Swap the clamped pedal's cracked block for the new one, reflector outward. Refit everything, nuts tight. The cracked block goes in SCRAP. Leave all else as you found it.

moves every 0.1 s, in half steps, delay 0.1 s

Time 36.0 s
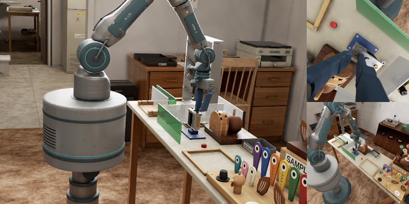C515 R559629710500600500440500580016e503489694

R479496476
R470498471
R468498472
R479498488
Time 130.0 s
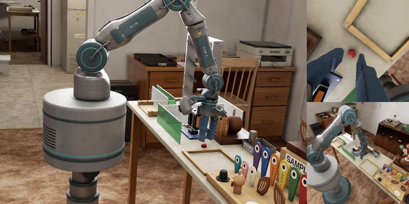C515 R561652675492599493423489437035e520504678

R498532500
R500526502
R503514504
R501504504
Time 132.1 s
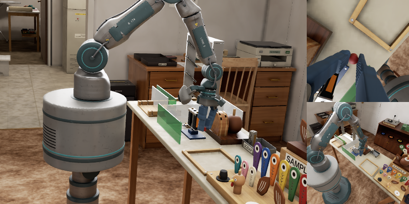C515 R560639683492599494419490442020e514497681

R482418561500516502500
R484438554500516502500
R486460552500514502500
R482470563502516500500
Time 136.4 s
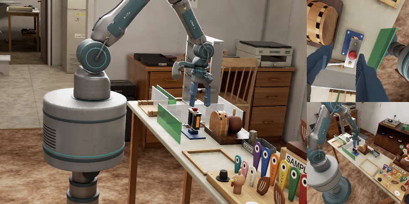C515 R551622713490599496406490467060e499486695

R465422489
R465428489
R472444491
R480462494
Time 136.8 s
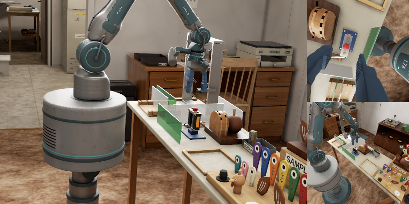C515 R546608712491600497406490467060e485477691

R489480496
hold
hold
hold
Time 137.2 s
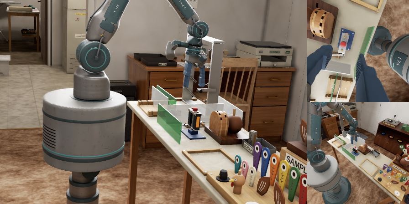C515 R543601710490599496406490467060e481474689

hold
hold
hold
hold
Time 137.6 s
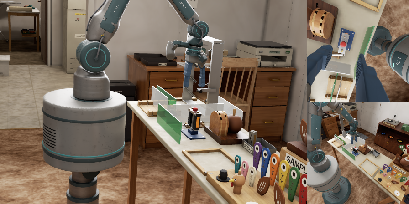C515 R543601710490599496406490467060e481474689

hold
hold
hold
hold
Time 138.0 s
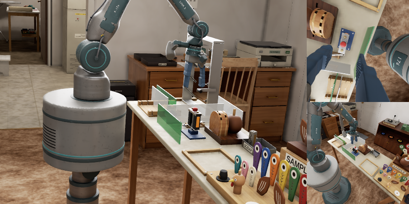C515 R543601710490599496406490467060e481474689

done
